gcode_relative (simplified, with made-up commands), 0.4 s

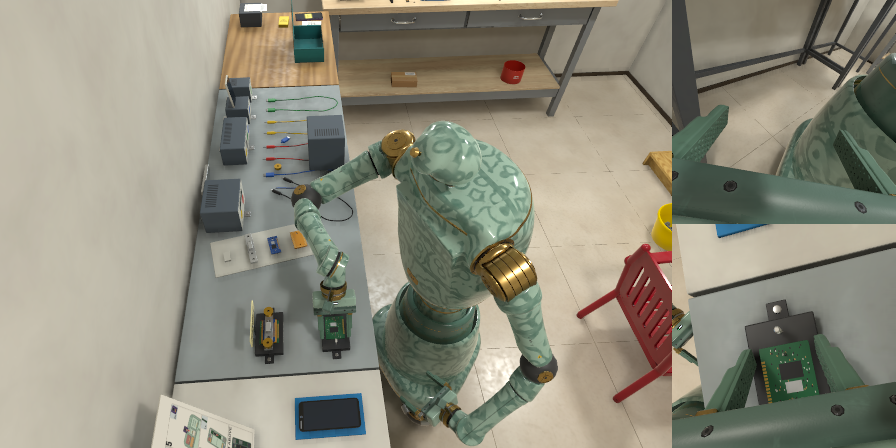R 461 84 882, 17 43 -89, 93 -36 0, 62. L 238 224 565, 21 -91 -34, -96 -25 7, 110. Base. Camera 724 615 2029, -29 -58 -76, -90 44 1

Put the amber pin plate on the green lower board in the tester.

T1 G91 G1 X-0.2 Y-0.7 Z14.6 A0.0 B0.0 C0.0 S62.0
